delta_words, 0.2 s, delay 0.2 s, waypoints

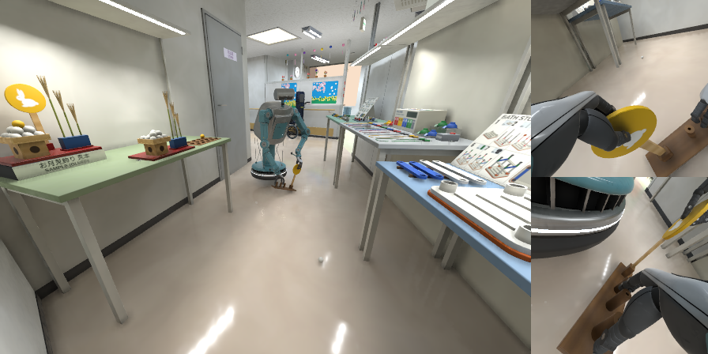R 142 890 2055, -17 98 -11, 82 20 53, 94, tips 15 -8 124, 22 102 126, 4 101 126. L 373 752 2197, -33 92 -20, -52 0 85, 4, tips 16 -38 124, 21 -57 125, 4 -57 125. Base. Camera 1036, -1 37 93, 100 1 0

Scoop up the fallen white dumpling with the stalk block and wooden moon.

R up 2 tipnear 1 tipleft 2 close 1t500500500i499499499m500500500 L down 3 away 2 tipaway 0 close 4t502480492i499513495m501506497 B500500500
